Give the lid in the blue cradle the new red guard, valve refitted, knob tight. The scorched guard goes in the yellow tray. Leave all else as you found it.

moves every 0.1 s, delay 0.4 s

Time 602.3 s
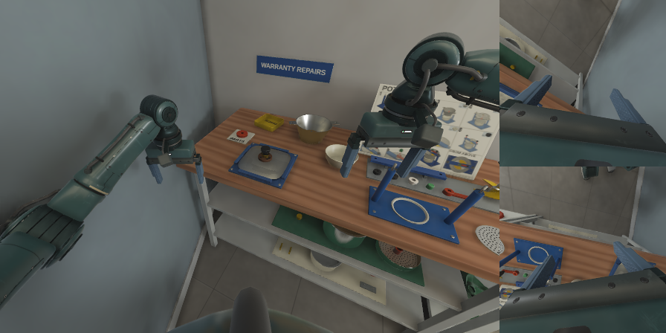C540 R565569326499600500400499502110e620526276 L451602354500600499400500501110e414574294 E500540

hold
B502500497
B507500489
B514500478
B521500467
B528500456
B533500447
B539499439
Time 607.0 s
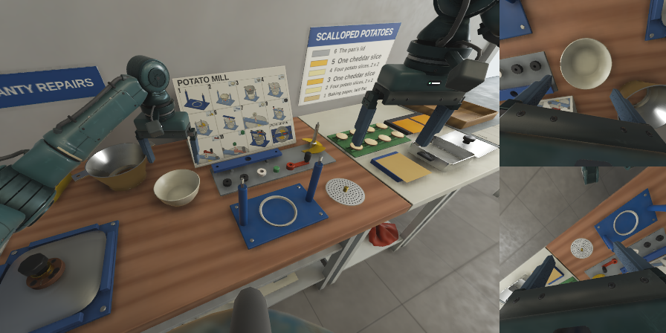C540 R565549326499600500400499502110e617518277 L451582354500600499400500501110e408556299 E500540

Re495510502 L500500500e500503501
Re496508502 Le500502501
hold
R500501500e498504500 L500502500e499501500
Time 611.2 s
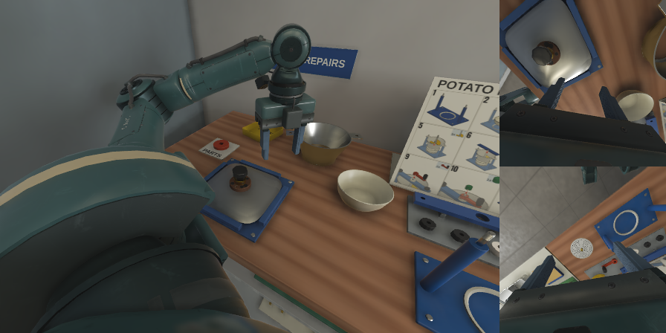C537 R620534230499600501443499582110e607512164 L518565345501600500596500528065e448536350 E555538

L484514501500517500500
L494510501
hold
hold
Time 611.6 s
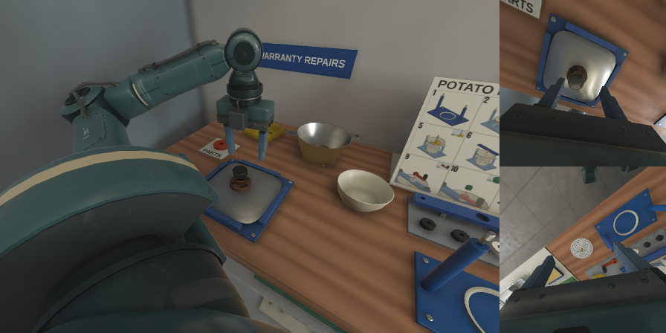C537 R620534230499600501443499582110e608512164 L497567347500600500590500457065e428537340 E555538

hold
L500503499500507500500
L500507498500514500500
L500509497501517500500
L501509497501519500500
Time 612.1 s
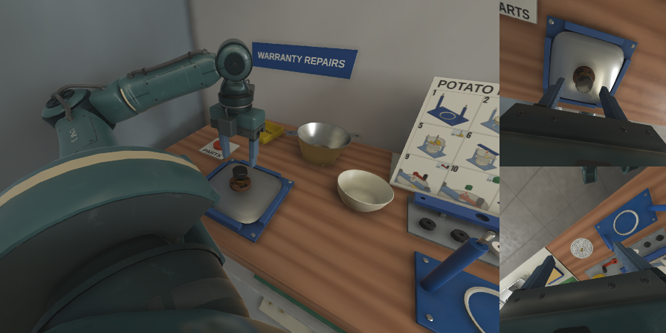C537 R620534230499600501443499582110e607512164 L494570347500600499586500448065e423537336 E555538

L501509497500520500500
L500509498500519500500
L500508499500519500500
L500507499500519500500
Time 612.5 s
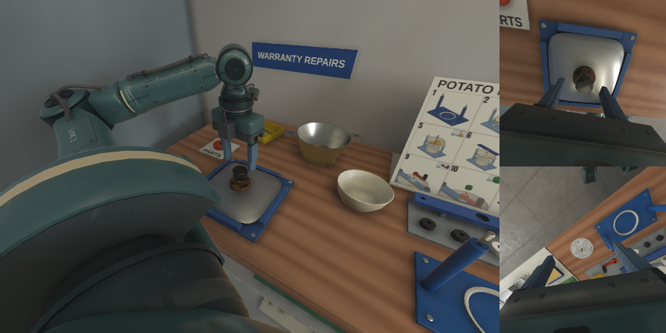C537 R620534230499600501443499582110e607512164 L494572347500600499578500438065e422537336 E555538

L500506499500518500500
L500505500500516500500e500503501
L500503500500510500500
hold
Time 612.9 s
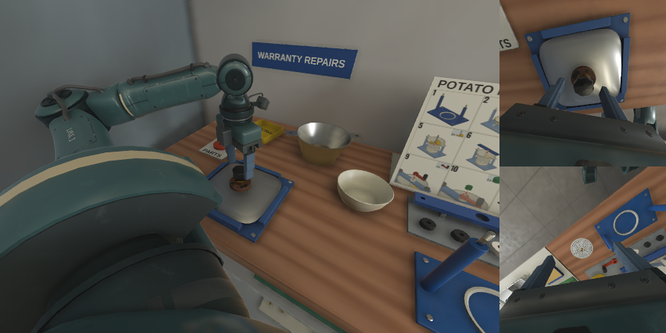C537 R620534230499600501443499582110e607512164 L494576346500600500554500416065e421537335 E555538

hold
hold
L500504499500500500460
L500507499500500500460
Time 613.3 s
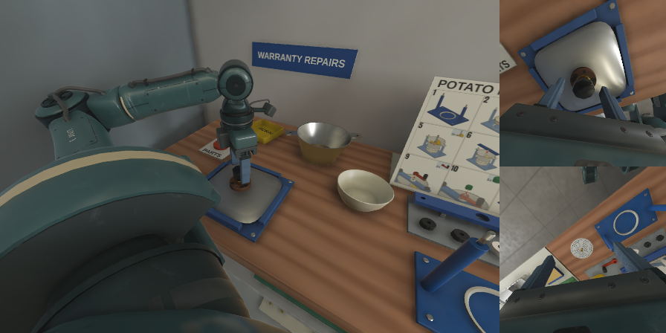C537 R620534230499600501443499582110e607512164 L494578345500600500534500406065e421537335 E555538

L500505499500500500460
L500502500500500500460
L500500500500500500460
L500500500500500500490
L500500500500500500490
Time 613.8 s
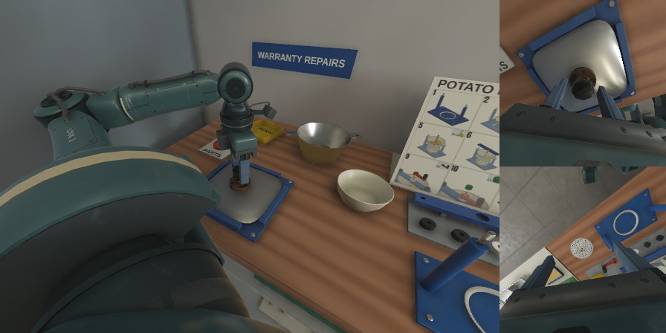C537 R620534230499600501443499582110e607512164 L494580345500600500534500406051e421537334 E555538

L500500500500500500490
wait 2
L500500500500477500500
L500500500500454500500
L500500500500444500500
L500500500499443500500
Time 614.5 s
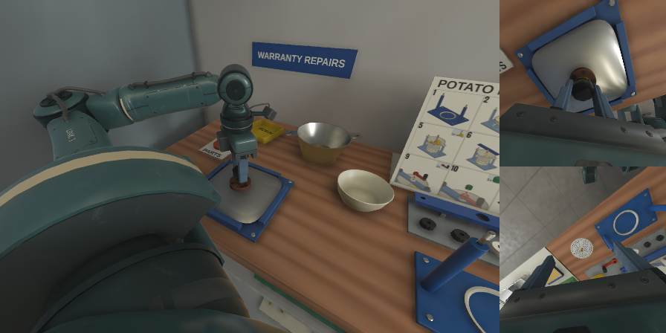C537 R620534230499600501443499582110e607512164 L494580345500600500534500406037e421537334 E555538

L500500500499444500500
L500500500499444499500e500502501
L500500500499443499500
L500500500499443499500
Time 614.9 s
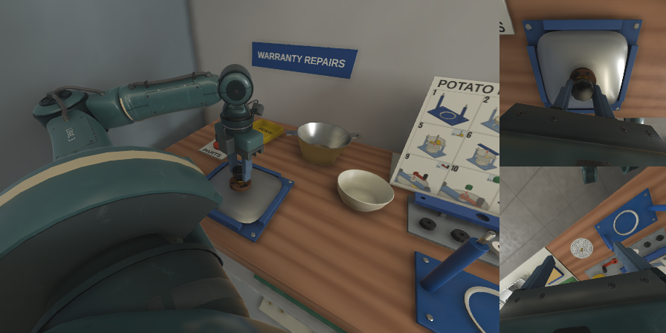C537 R620534230499600501443499582110e607512164 L494580345500600500577500436036e421537334 E555538

L500500500500444499500
L500500500500444499500
L500500500500444499500
L500500500500443499500
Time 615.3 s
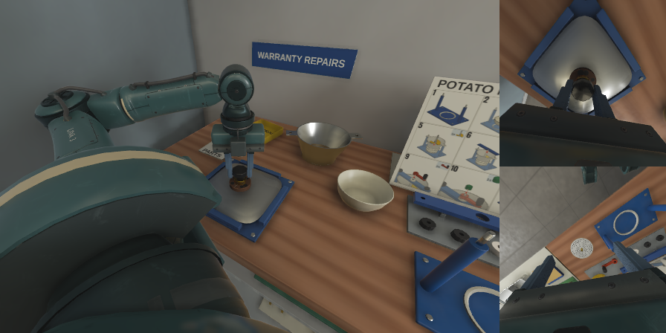C537 R620534230499600501443499582110e607512164 L494580345499600500599501513036e421537335 E555538

L500501500500444498500e498502499
L500501500500444499500
L500501500500443499500
L500501500500443499500
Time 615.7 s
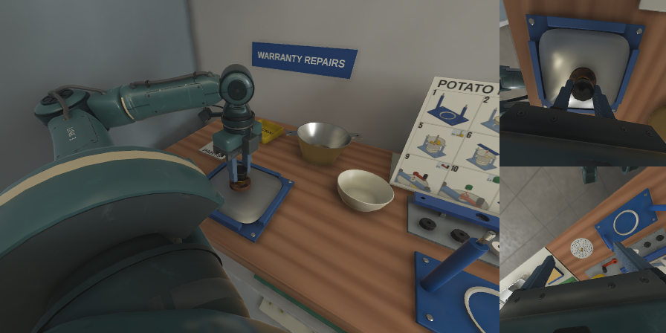C537 R620534230499600501443499582110e607512164 L494580345499600500557501582036e421536335 E555538

L500501500500443499500
L500501500500444499500
L500501500500444499500
L500501500500443499500
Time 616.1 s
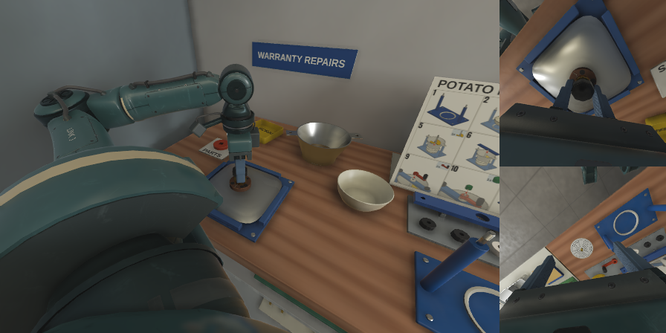C537 R620534230499600501443499582110e607512164 L494580345500600499489501599037e421537335 E555538

L500501500499444499500e500503501
L500501500499444499500
L500501500499443499500
L500501500500443499500
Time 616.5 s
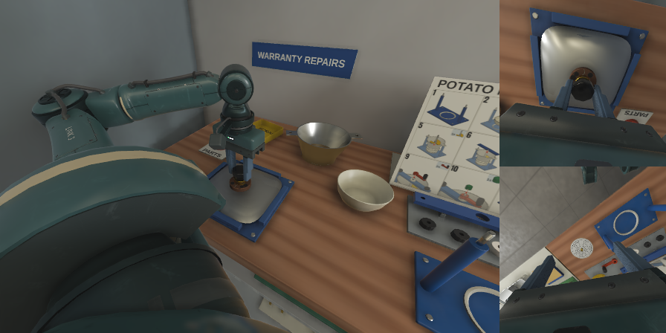C537 R620534230499600501443499582110e607512164 L494580345500600500414500550036e421536334 E555538

L500501500500443499500
L500501500500444498500
L500501500500444498500
L500501500500447499500
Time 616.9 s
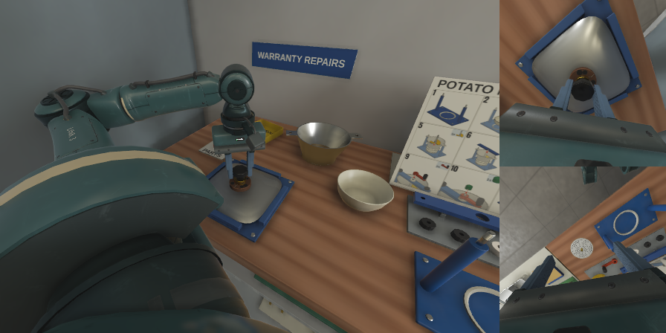C537 R620534230499600501443499582110e607512164 L494580345499600500404499471036e421537335 E555538

L500501500500466499500
hold
hold
hold
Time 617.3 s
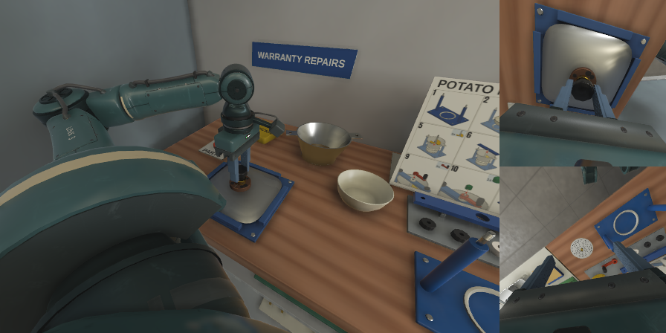C537 R620534230499600501443499582110e607512164 L494580345499600499457499410037e421536335 E555538

L500501500501500500511
hold
L500500500
hold
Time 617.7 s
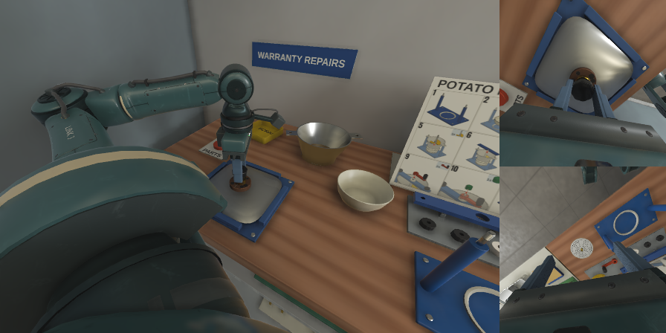C537 R620534230499600501443499582110e607512164 L494580345500600499485499401036e421536334 E555538

L500499500500513500500
L500500500500535500500e500503501
L500500500500551500500
L500500501500556500500
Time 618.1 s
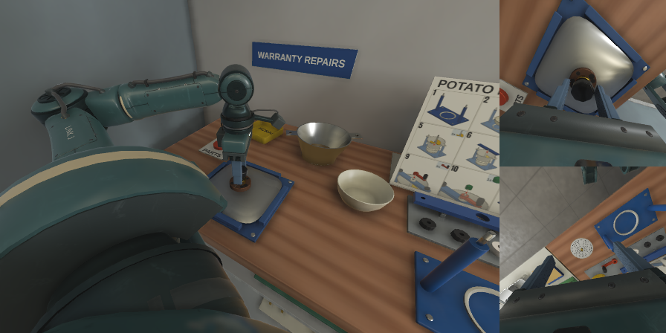C537 R620534230499600501443499582110e607512164 L494580345500600500486500401047e421536334 E555538

L500500500500557500500
L500500500501557500500
L500500500501557500500
L500500500501557501500
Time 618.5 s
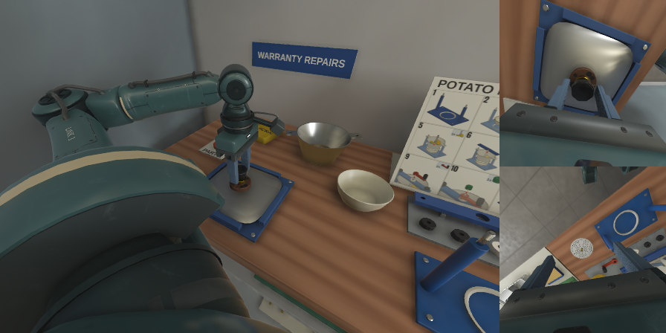C537 R620534230499600501443499582110e607512164 L494580345500600500445500416047e421536334 E555538

L500500500500557501500e501502502
L500500500500557500500
L500500500500557500500
L500500500501556501500
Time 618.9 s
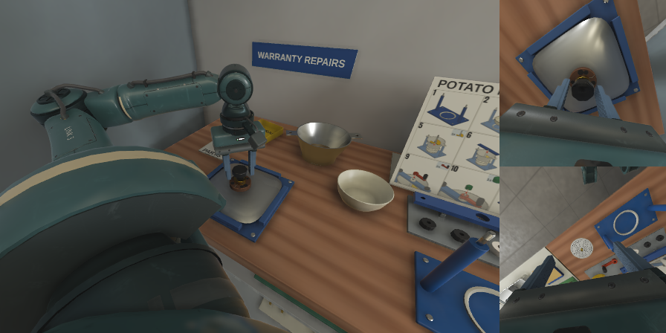C537 R620534230499600501443499582110e607512164 L494580345500600500401500484047e420536334 E555538

L500500500501557501500
L500500500500557500500e499503501
L500500500500557500500
L500500500501557500500
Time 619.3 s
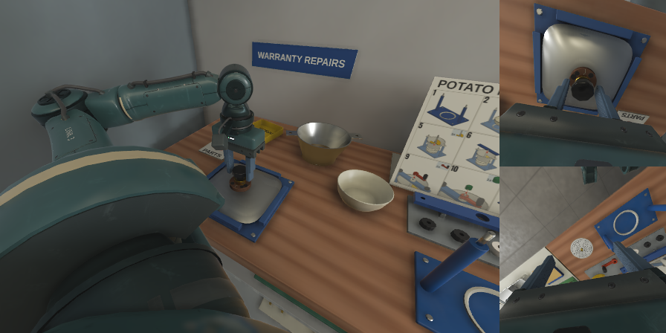C537 R620534230499600501443499582110e607512164 L494580345500600500422500562047e421536334 E555538

L500500500501557501500
L500500500500557501500
L500500500500557500500
L500500500500557500500
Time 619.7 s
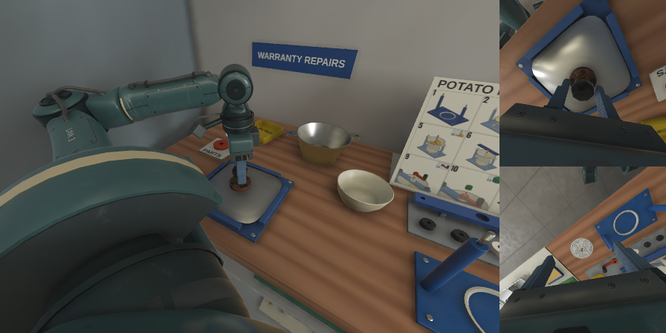C537 R620534230499600501443499582110e607512164 L494580345500600500493500600047e421537334 E555538

L500500500501557500500e499503501
L500500500501557500500
L500500500501557500500
L500500500500557501500
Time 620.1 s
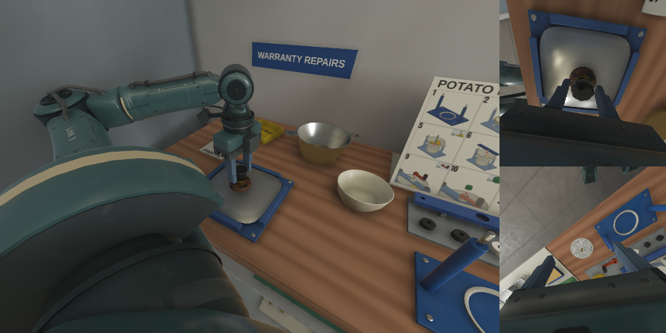C537 R620534230499600501443499582110e607512164 L494580345500600500561501579047e421537334 E555538

L500500500500557501500
L500500500501557500500
L500500500501556500500
L500500500500557500500
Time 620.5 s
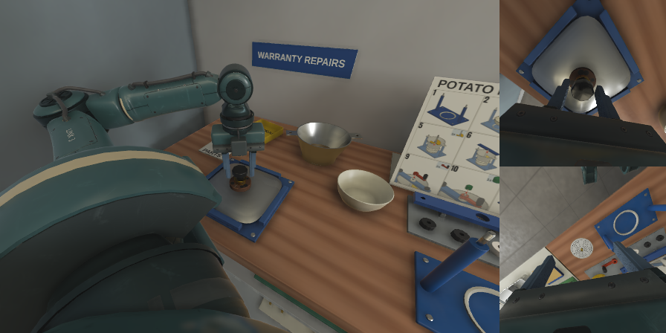C537 R620534230499600501443499582110e607512164 L494580345500600500600500498047e421537334 E555538

L500500500500545500500e500502501
L500500500500523500500
hold
hold
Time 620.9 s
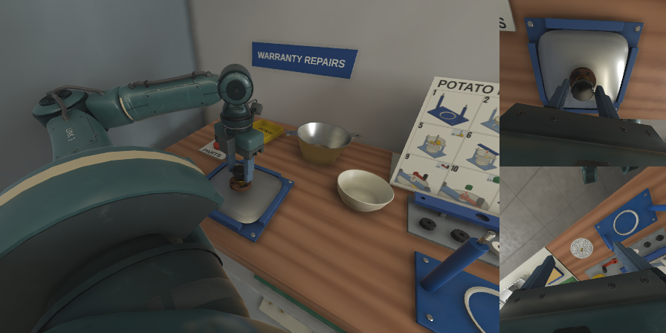C537 R620534230499600501443499582110e607512164 L494580345500600500565500424047e421537334 E555538

L500500500500499500460
L500500500500500500460
L500500500500500500460
L500500500500500500462
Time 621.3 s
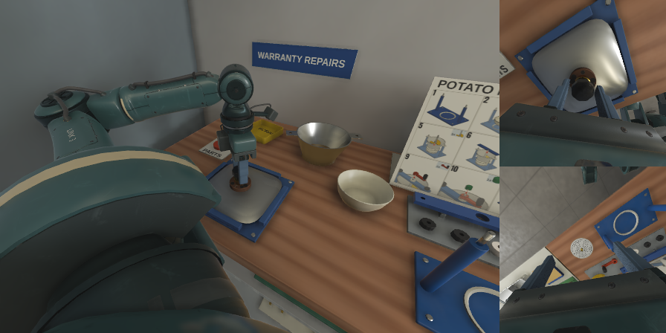C537 R620534230499600501443499582110e607512164 L494580345500600500530500404047e421537335 E555538

L500500500500496500500
L500500500500477500500
L500500500500456500500
L500500500500445500500
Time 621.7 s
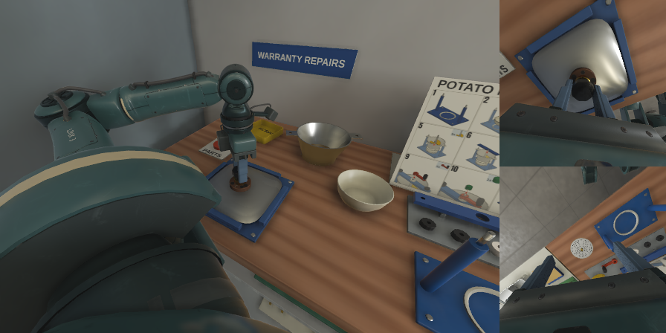C537 R620534230499600501443499582110e607512164 L494580345500600500530500405037e421537335 E555538

L500500500500444499500
L500500500500443499500e500502501
L500500500499443499500
L500500500499443499500
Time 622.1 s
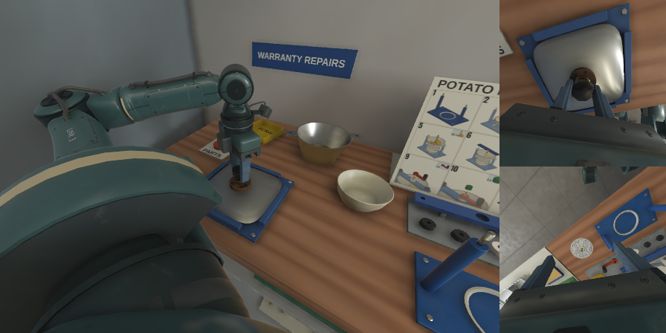C537 R620534230499600501443499582110e607512164 L494580345500600500559500419037e421537335 E555538

L500500500500443499500
L500500500500443499500
L500500500500443498500
L500501500500443498500
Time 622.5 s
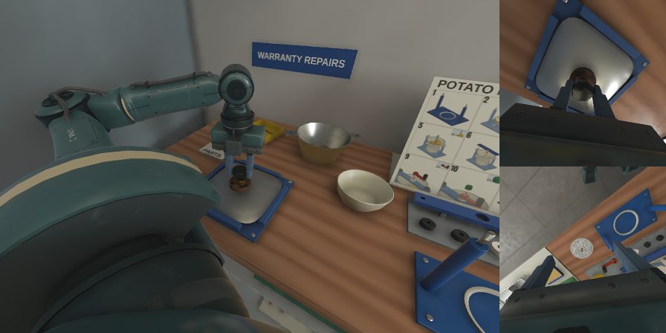C537 R620534230499600501443499582110e607512164 L494580345499600500599501489037e421537335 E555538

L500501500500442498500e498502499
L500501500500443498500
L500501500500444498500
L500501500501443499500
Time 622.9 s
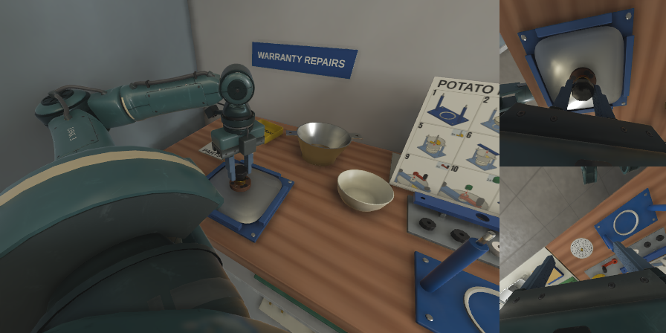C537 R620534230499600501443499582110e607512164 L494580345499600500576501566037e421537335 E555538

L500501500501443499500
L500501500500443499500
L500501500500443499500
L500501500500443499500
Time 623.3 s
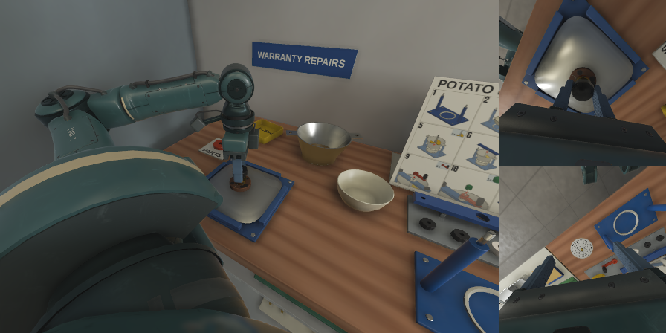C537 R620534230499600501443499582110e607512164 L494580345499600499512501599037e421537335 E555538

L500501500500443499500e500503501
L500501501500443499500
L500501501500444499500
L500501501500443499500
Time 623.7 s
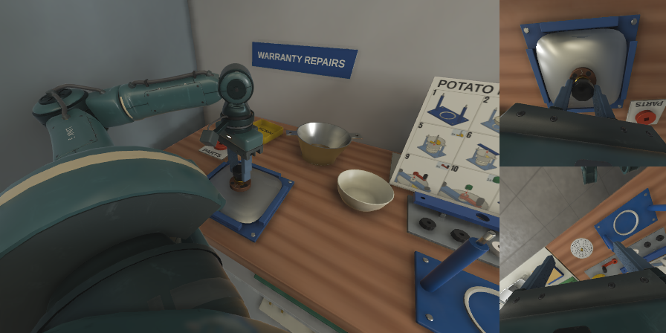C537 R620534230499600501443499582110e607512164 L494580345500600499427500569037e421536335 E555538

L500501501500443499500
L500501500500443499500
L500501500500443499500
L500501500500443499500
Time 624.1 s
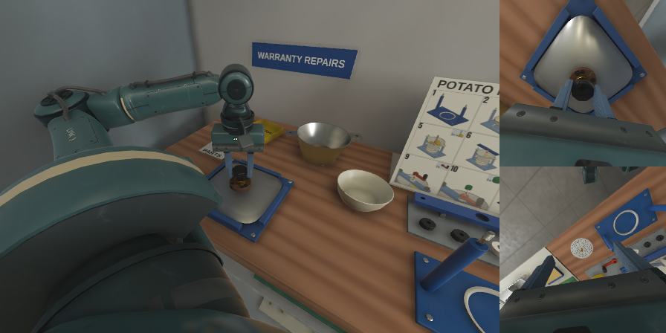C537 R620534230499600501443499582110e607512164 L494580345500600500400500493037e421537335 E555538

L500501500500447499500
L500501500500466499500
hold
hold
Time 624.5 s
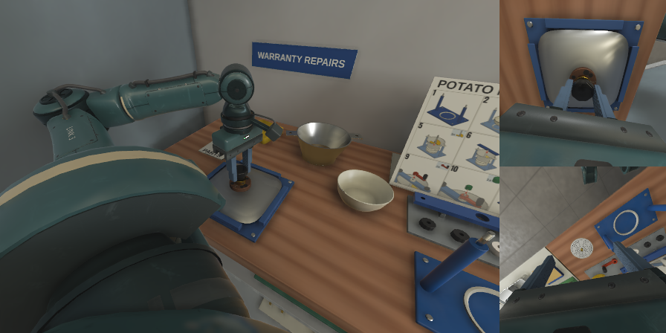C537 R620534230499600501443499582110e607512164 L494580345499600500438499421037e421536335 E555538

hold
L500501500500500499511
hold
hold
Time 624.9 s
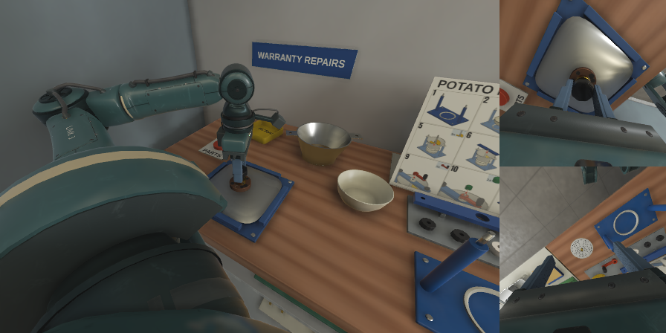C537 R620534230499600501443499582110e607512164 L494580345499600500485499401037e421536335 E555538

hold
L500500500501513500500e499504501
L500500500501535500500
L500499501500551500500
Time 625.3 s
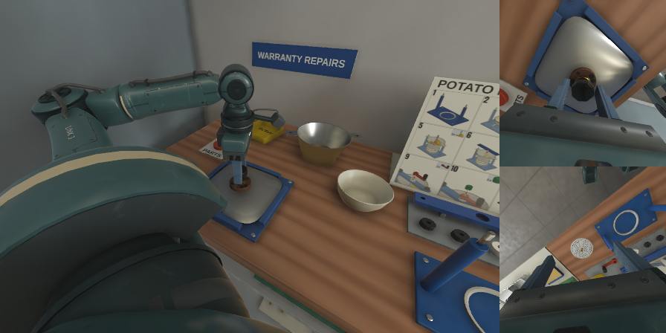C537 R620534230499600501443499582110e607512164 L494580345500600499485499401048e421536334 E555538

L500500500500556501500
L500500500501556500500
L500500500501557500500
L500500500500557500500
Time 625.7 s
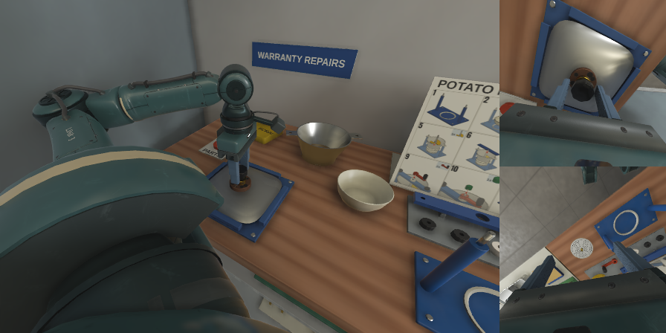C537 R620534230499600501443499582110e607512164 L494580345500600500454500411048e421537334 E555538

L500500500500557501500
L500500500500557501500e500503502
L500500500501557500500
L500500500501557500500
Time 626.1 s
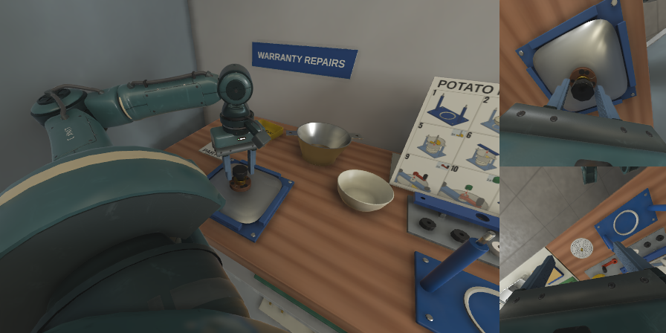C537 R620534230499600501443499582110e607512164 L494580345500600500403500474048e421536334 E555538

L500500500500557501500
L500500500500557501500
L500500500500556500500
L500500500501557500500
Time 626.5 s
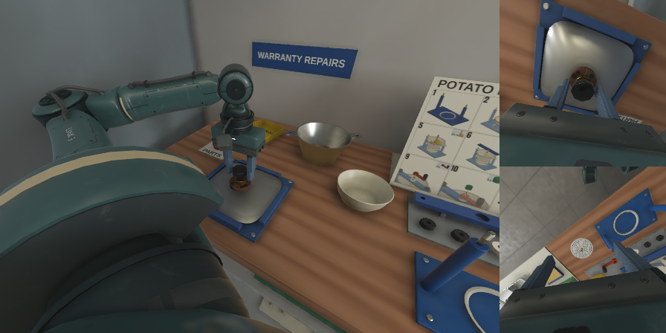C537 R620534230499600501443499582110e607512164 L494580345500600500416500554048e421537334 E555538

L500500500501557500500e499503501
L500500500501557500500
L500500500500557501500
L500500500500557501500
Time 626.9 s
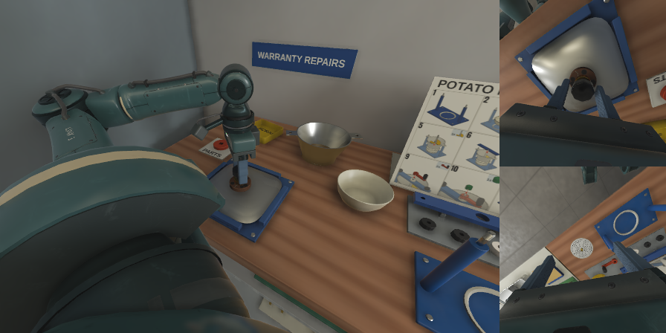C537 R620534230499600501443499582110e607512164 L494580345500600499483501599048e421536334 E555538

L500500500500556500500
L500500500501557500500
L500500500501557500500
L500500500501557500500e499503501
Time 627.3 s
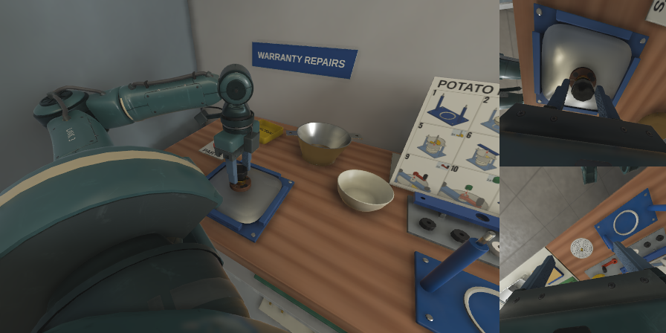C537 R620534230499600501443499582110e607512164 L494580345500600500562501579048e421537334 E555538

L500500500500557500500
L500500500500557501500
L500500500501557501500
L500500500501556500500
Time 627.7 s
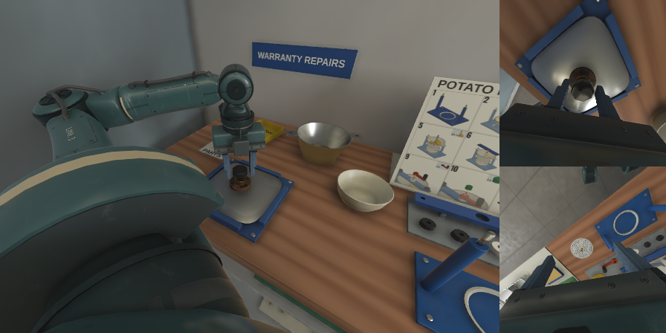C537 R620534230499600501443499582110e607512164 L494580345500600500600500507048e421536334 E555538

L500500500500557500500
L500500500500545500500
L500500500500523500500
hold
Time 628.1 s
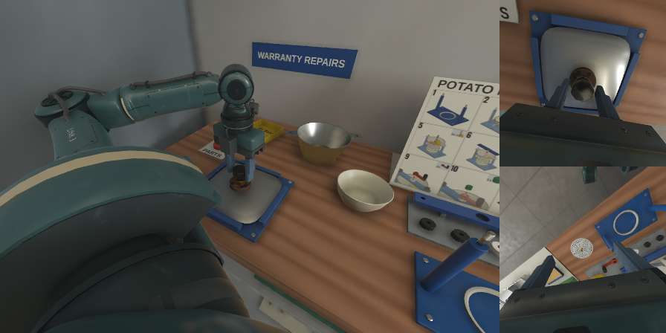C537 R620534230499600501443499582110e607512164 L494580345500600500573500431048e421537335 E555538

hold
L500500500500499500460
L500500500500500500460
L500500500500500500460
